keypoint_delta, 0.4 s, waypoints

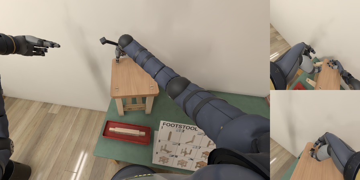R -110 513 619, -26 96 3, -4 -5 100, 10, tips 15 29 124, 15 65 126, 6 43 74, -10 40 66, -22 39 59. L -340 319 473, 79 45 41, 59 -38 -71, 37, tips 15 -11 125, 15 -82 125, 6 -43 74, -10 -40 66, -21 -39 59. Base. Head -14 54. Camera 843, 0 80 59, 100 0 0

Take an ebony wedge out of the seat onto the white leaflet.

R500510500499501505500501496t500499500i500500500m500500499r500500500l501500499 L500500500503498497497502503t500500500i501500500m500500500r500501499l499500500 B500500500
